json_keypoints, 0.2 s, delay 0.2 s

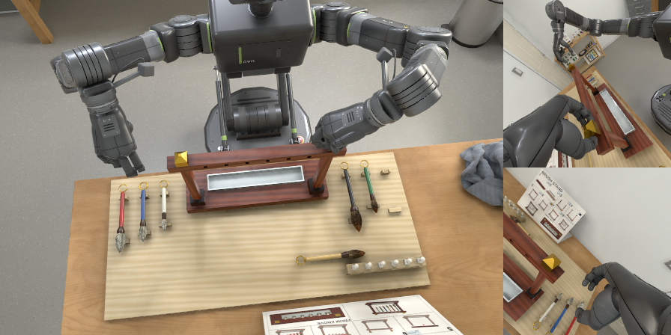R 521 -332 324, -1 0 -100, 99 17 -1, 40, tips 15 19 124, 24 75 125, 6 74 125, -10 40 66, -21 39 59. L 533 106 331, -2 0 -100, 0 100 0, 23, tips 15 -26 124, 24 -64 126, 6 -64 125, -10 -43 56, -22 -42 51. Base. Camera 919 -103 1090, -41 3 -91, 11 99 -2
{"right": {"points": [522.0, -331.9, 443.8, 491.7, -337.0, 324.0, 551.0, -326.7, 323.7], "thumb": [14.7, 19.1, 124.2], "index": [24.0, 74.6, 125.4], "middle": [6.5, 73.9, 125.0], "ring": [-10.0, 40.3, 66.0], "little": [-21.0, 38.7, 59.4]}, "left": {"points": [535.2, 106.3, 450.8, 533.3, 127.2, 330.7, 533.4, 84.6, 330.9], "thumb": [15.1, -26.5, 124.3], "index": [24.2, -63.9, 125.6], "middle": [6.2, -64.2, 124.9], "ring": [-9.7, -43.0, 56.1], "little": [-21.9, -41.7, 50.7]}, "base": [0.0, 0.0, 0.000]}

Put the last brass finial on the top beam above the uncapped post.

{"right": {"points": [522.0, -331.9, 443.8, 491.7, -337.2, 324.0, 551.0, -326.8, 323.6], "thumb": [14.8, 19.0, 124.2], "index": [23.9, 73.9, 125.3], "ring": [-10.0, 40.3, 65.7], "little": [-21.5, 39.3, 59.0]}, "left": {"points": [535.9, 106.7, 440.1, 533.3, 120.3, 320.0, 533.3, 92.2, 320.2], "thumb": [17.1, -47.6, 118.1], "index": [22.5, -52.7, 122.3], "middle": [5.7, -55.1, 120.9], "ring": [-9.9, -42.4, 55.9], "little": [-21.2, -40.8, 51.4]}}
